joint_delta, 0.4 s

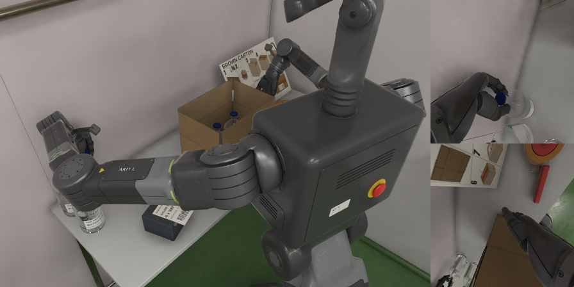R joints 54 27 -25 53 72 -96 100, 586 -215 981, 5 96 -29, -1 -29 -96, 28, tips 55 104 74, 26 139 102, 4 154 102, -18 145 97, -40 123 85. L joints 66 47 -66 50 93 -53 -35, 612 410 930, -3 2 -100, -88 47 3, 20, tips 15 -28 124, 25 -63 126, 6 -64 125, -10 -40 59, -21 -39 54. Torso joints 378. Base. Camera -367 460 1705, 67 -37 -64, -49 -87 -2

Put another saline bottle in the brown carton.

R499501501502501500501501t500500500i500503496m500500500r500500500l500500500 L531512476514518481500485t503472490i497517494m499512495r500499498l500498497
